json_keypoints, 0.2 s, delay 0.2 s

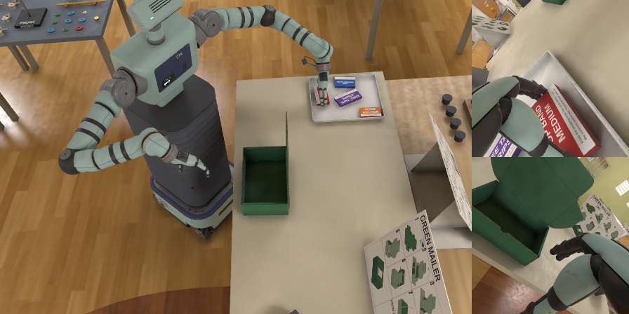R 440 -261 224, 6 3 -100, 88 47 7, 81, tips 13 -10 103, 18 89 104, 3 90 105. L 484 460 15, 1 0 -100, -70 72 -1, 81, tips 13 18 100, 18 -95 102, 4 -94 104. Base. Camera 1245 -748 1519, -45 39 -80, 75 65 -11
{"right": {"points": [432.5, -265.2, 343.6, 395.7, -285.0, 220.4, 484.1, -237.5, 227.4], "thumb": [13.2, -10.3, 103.3], "index": [18.1, 88.8, 104.4], "middle": [3.4, 90.1, 105.0]}, "left": {"points": [482.9, 460.9, 135.1, 449.2, 496.5, 14.6, 519.2, 424.2, 15.6], "thumb": [12.7, 17.5, 99.7], "index": [17.9, -94.9, 101.6], "middle": [3.7, -93.6, 103.8]}, "base": [0.0, 0.0, 0.000]}

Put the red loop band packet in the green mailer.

{"right": {"points": [432.6, -264.8, 343.6, 395.7, -284.8, 220.4, 484.1, -237.3, 227.3], "thumb": [13.2, -10.4, 103.2], "index": [18.2, 88.8, 104.6], "middle": [3.7, 91.0, 105.3]}, "left": {"points": [482.8, 461.3, 140.7, 449.0, 497.1, 20.3, 518.9, 424.8, 21.1], "thumb": [13.7, 2.6, 104.0], "index": [16.9, -81.0, 105.6], "middle": [3.7, -86.2, 104.2]}, "base": [0.0, 0.2, 0.000]}
